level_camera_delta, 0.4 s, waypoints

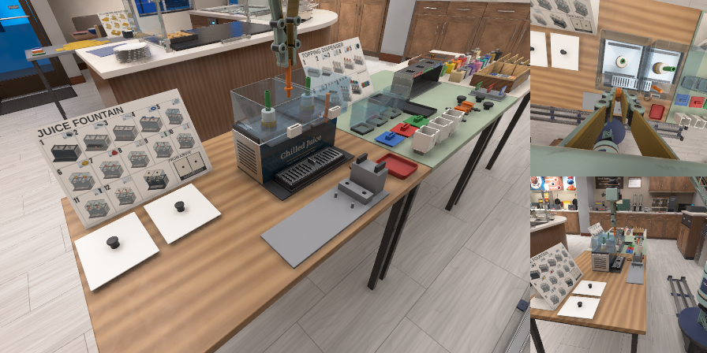R 42 168 705, 1 100 -1, 77 0 63, 11. Base. Camera 558, -4 61 79, 100 6 0

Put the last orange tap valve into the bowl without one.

R496573503501502501489 B500500500
